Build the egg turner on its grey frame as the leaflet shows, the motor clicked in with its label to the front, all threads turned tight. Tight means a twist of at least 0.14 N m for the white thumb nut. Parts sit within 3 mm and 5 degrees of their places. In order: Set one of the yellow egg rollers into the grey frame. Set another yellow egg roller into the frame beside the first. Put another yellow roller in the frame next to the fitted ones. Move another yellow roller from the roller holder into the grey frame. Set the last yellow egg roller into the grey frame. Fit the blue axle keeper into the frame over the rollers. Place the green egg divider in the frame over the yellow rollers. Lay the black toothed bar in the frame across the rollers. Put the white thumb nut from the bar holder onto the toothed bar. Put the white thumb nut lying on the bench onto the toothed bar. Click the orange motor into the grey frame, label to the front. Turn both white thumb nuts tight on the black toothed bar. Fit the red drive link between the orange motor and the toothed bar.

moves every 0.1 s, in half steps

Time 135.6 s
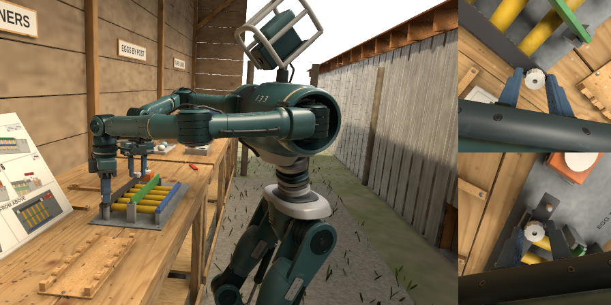C512 R417589552500600499573500569034e449520618 L412591486500600500554500416034e478527450

R500500500500380500500 L500500500500380500500
R500500500500380500500 L500500500500380500500
R500500500500380500500 L500500500500380500500
R500500500500380500500e499496497 L500500500502380501500
R500500500500378500500 L500500500502378501500
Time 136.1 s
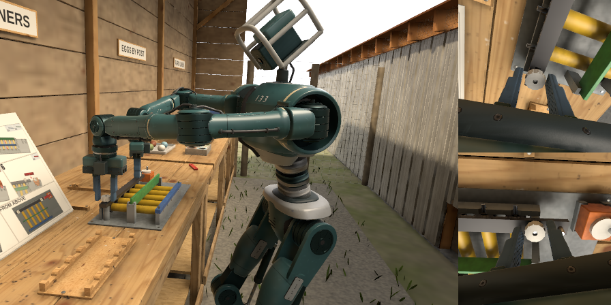C512 R417589552500600500472500596034e449520618 L412591486500600500599500510034e478527450

R500500500498378499500 L500500500500378500500
R500502500500380500500 L500500500500380500500
R499500502500378500500 L500500500500378500500
R500500500500378500500e500496500 L500500500500378500500e500502500
R500500500500378500500 L500500500500378500500
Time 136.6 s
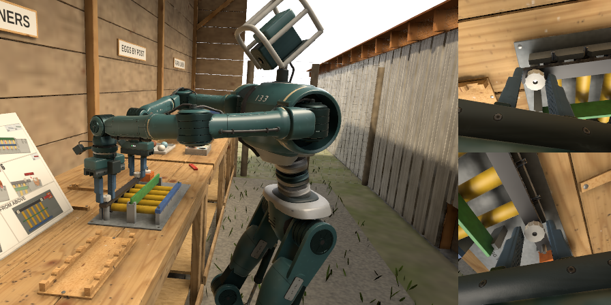C512 R417589552500600500401500517034e449521618 L412591486500600500534500594034e478528450

R500500500500380500500 L500498500500380500500
R500498500500380500500 L500498500500380500500
R500500500500380500500 L502500501500380500500
R500500500500380500500e500496500 L502502501500380500500e501500498
R500500500500378500500 L500502500500378500500
